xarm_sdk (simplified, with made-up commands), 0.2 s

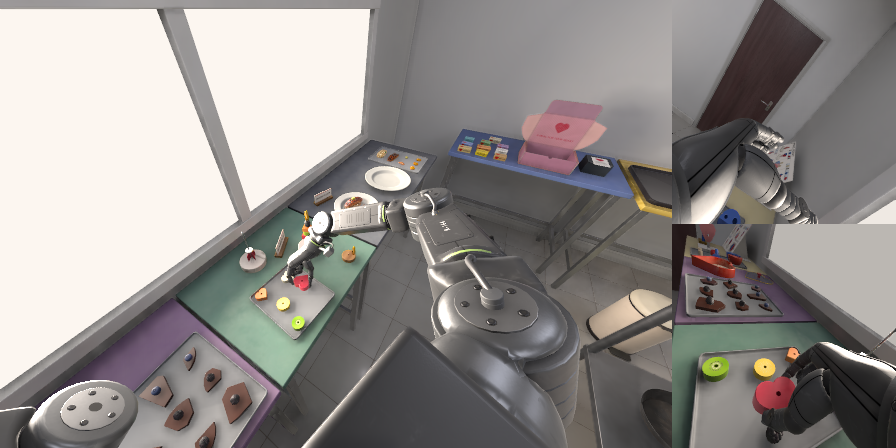R 486 -249 71, -28 19 -94, 56 83 0, 25, tips 13 13 105, 12 64 105, 5 37 54, -8 34 49, -18 33 45. L 360 505 537, 68 70 -22, 72 -69 5, 81, tips 13 10 103, 18 -89 104, 3 -90 105, -11 -90 102, -24 -88 86. Base. Head -42 43. Camera 115 -57 691, 54 -49 -68, -68 -74 0
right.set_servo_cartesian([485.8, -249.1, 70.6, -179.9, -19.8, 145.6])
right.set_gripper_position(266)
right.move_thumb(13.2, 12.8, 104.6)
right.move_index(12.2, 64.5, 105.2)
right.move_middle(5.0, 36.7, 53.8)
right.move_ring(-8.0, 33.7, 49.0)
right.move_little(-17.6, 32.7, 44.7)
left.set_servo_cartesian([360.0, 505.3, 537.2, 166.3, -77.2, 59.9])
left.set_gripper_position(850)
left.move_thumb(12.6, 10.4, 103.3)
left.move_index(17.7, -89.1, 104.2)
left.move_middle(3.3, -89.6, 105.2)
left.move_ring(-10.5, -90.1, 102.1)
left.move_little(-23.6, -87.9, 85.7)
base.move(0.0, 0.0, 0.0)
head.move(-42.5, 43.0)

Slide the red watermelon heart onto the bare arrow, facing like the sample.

right.set_servo_cartesian([516.0, -246.0, 86.9, -179.9, -19.9, 133.6])
right.set_gripper_position(110)
right.move_thumb(16.2, 47.2, 93.5)
right.move_index(17.3, 30.4, 93.3)
right.move_middle(5.0, 37.7, 52.6)
right.move_ring(-8.1, 34.7, 47.5)
right.move_little(-17.6, 33.7, 44.0)
left.set_servo_cartesian([359.7, 505.1, 537.3, 165.8, -77.2, 60.3])
base.move(0.0, -0.1, 0.0)
